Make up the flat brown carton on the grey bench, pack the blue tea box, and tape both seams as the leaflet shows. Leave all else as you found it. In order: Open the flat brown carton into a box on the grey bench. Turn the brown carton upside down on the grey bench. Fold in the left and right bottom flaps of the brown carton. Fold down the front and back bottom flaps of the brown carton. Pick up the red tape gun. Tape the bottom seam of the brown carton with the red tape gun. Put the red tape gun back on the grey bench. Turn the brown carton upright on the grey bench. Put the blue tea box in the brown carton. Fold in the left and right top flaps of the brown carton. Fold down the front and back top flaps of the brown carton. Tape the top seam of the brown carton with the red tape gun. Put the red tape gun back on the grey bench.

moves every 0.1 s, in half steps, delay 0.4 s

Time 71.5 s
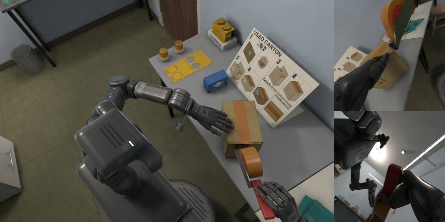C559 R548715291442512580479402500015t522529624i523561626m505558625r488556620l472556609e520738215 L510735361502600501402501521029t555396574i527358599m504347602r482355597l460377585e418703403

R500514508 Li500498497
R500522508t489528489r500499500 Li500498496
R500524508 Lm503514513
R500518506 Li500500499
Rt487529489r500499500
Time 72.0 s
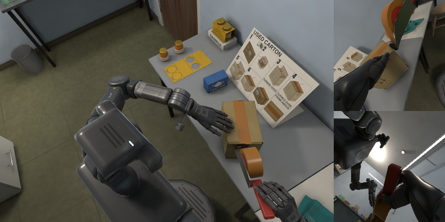C559 R548717291442512580479402500015t521529624i521561626m505558625r488554620l472556609e520738216 L510734361502600501402502521029t555396574i526358599m504347602r482355597l460377585e418703403

R500500506 Li500499498
Li500497497m503514513
Li501497496
R497490508500504500500 Li501497496
R493474513487508504500 Li501497496
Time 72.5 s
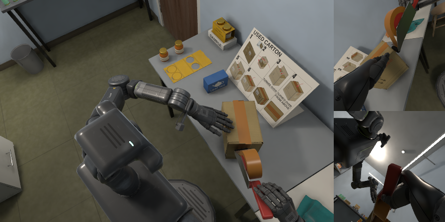C559 R548721291441512580480402500015t521529625i521561626m505558625r488553620l472556609e519739217 L510734361502600501402502521028t555396574i526359600m504347602r482355597l460377585e418703403

R487458515474512505500 Li500499498
R486450514470514506500e489474445 Li500500499
R485450517470516506500
R491450522470514509500t490528489r501497499 Li500498497m502514513
R495452530470514512500
R499452537470512512500 Li500497496
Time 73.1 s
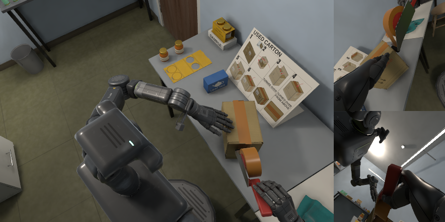C559 R547716293446523581482403515016t518529625i521561626m505559625r487553621l472556609e518735209 L510734361502600501402502521029t555396574i527358600m505347602r482355597l460377585e418703403

R501450530470510512500t495528489m501494497r501493497 Li500497495
R501444501470508509500 Li500497495m501514512
R501436466472506505500t498528490i499482492e527422436 Li500497495
R497430436472504502500e511420434 Li500496494
R511442445476502492500e517430454 L499510499i500497496m501515513
